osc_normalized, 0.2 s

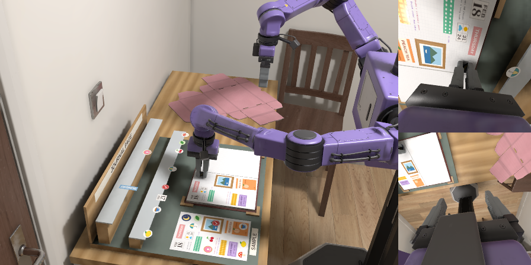R 458 -80 285, 0 0 -100, 0 -100 0, 94. L 623 177 45, 1 1 -100, 100 0 1, 11. Base. Camera 455 1256 919, 14 -82 -55, -98 -18 2

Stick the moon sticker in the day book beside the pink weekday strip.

[0.000, 0.000, 0.000, 0.000, 0.000, 0.000, -1.00, 0.003, -0.001, -0.011, -0.009, 0.057, -0.003, 0.79, 0.000, 0.000, 0.000]
